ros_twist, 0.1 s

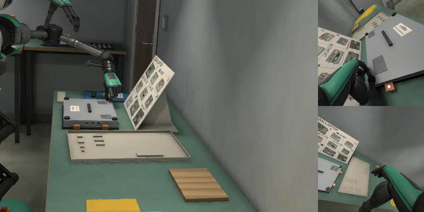R 438 -196 442, 0 0 -100, 100 0 0, 96, tips 15 -12 123, 21 106 124, 4 106 125, -13 107 122, -28 104 102. L 556 284 39, 0 1 -100, -48 88 1, 10, tips 18 -30 106, 18 -64 108, 7 -45 62, -10 -43 56, -22 -42 51. Base. Camera 896 -1898 658, -4 96 -27, 99 6 8

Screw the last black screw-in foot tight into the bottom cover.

right_twist: {linear: {x: 0.000, y: 0.000, z: 0.000}, angular: {x: 0.00, y: 0.00, z: 0.00}}
right_gripper: {position: 0.096}
right_thumb: {thumb_x: 0.000, thumb_y: 0.000, thumb_z: 0.000}
right_index: {index_x: 0.000, index_y: 0.000, index_z: 0.000}
right_middle: {middle_x: 0.000, middle_y: 0.000, middle_z: 0.000}
right_ring: {ring_x: 0.000, ring_y: 0.000, ring_z: 0.000}
right_little: {little_x: 0.000, little_y: 0.000, little_z: 0.000}
left_twist: {linear: {x: 0.006, y: -0.013, z: -0.010}, angular: {x: 0.00, y: 0.03, z: -2.01}}
left_gripper: {position: 0.000}
left_thumb: {thumb_x: 0.000, thumb_y: 0.000, thumb_z: 0.000}
left_index: {index_x: 0.000, index_y: 0.000, index_z: 0.000}
left_middle: {middle_x: 0.000, middle_y: 0.000, middle_z: 0.000}
left_ring: {ring_x: 0.000, ring_y: 0.000, ring_z: 0.000}
left_little: {little_x: 0.000, little_y: 0.000, little_z: 0.000}
cmd_vel: {linear: {x: 0.000, y: 0.000}, angular: {z: 0.00}}
